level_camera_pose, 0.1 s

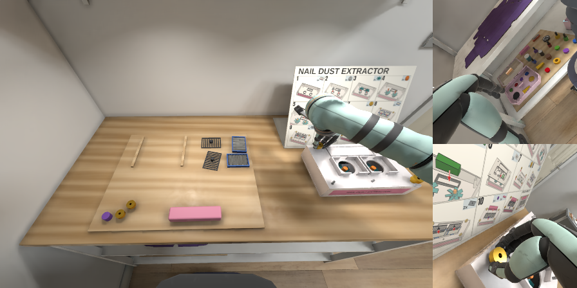R 360 428 369, -1 100 0, 96 0 27, 16, tips 14 24 104, 20 54 106, 5 52 105. L -332 840 -105, 0 100 0, 0 0 -100, 81, tips 13 10 103, 18 -89 104, 3 -89 105. Base. Head 0 38. Camera 1309, 0 75 66, 100 0 0
R590607342499600500596500527016t500500500i500500500m500500500 L417710224500600500500500400081t500500500i500500500m500500500 B500500500 E500500

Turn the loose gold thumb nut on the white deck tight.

R590607342499600500596501529002t501500500i499500500m500499500
